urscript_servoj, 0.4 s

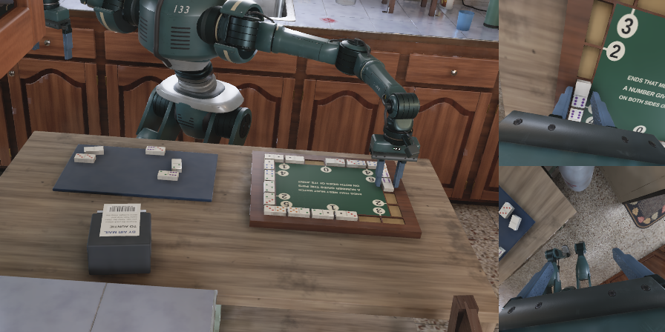R joints 120 53 -97 119 -66 97 -114, 364 -203 1063, 0 0 -100, 0 -100 0, 110. L joints 105 108 -104 68 -95 88 -12, 193 737 882, 0 0 -100, 46 -89 0, 35. Torso joints 352. Base. Camera 1522 1001 1647, -78 -38 -50, -48 88 7
servoj([2.1026, 0.9306, -1.6906, 2.0686, -1.1449, 1.6899, -1.9969]) # right
rq_move(0) # right
servoj([1.8350, 1.8931, -1.8219, 1.1900, -1.6503, 1.5357, -0.2150]) # left
rq_move(174) # left
set_torso([0.352])
set_base([0.000, 0.000, 0.0000])

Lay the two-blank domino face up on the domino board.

servoj([1.8214, 1.9048, -1.7502, 1.2349, -1.6689, 1.5934, -0.1830]) # left
rq_move(173) # left
set_base([0.000, 0.000, 0.0003])
